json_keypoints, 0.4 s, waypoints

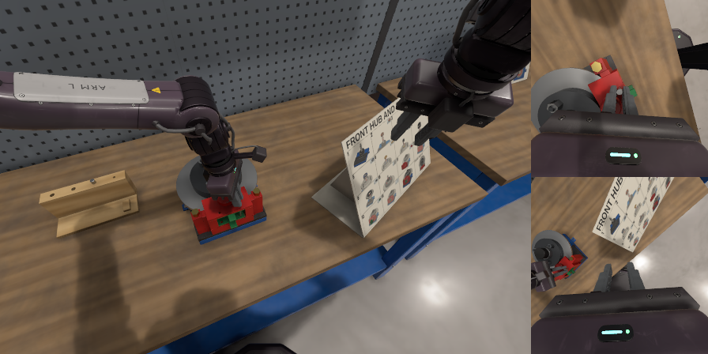R 440 -234 387, 29 0 -96, -25 -96 -8, 28. L 482 69 142, -3 -18 -98, -99 12 0, 11. Base. Head 0 50. Camera 131 -1 654, 64 0 -77, 0 -100 0
{"right": {"points": [405.1, -234.3, 501.3, 446.4, -211.5, 388.4, 434.3, -257.3, 384.8]}, "left": {"points": [485.0, 90.8, 260.1, 466.5, 70.6, 142.3, 496.9, 66.8, 142.2]}, "base": [0.0, 0.0, 0.000], "head": [-0.001, 0.879]}

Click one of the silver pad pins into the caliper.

{"right": {"points": [405.0, -234.2, 501.5, 446.3, -211.5, 388.6, 434.2, -257.4, 385.0]}, "left": {"points": [485.1, 90.7, 242.3, 471.7, 70.9, 124.3, 491.7, 68.4, 124.2]}}
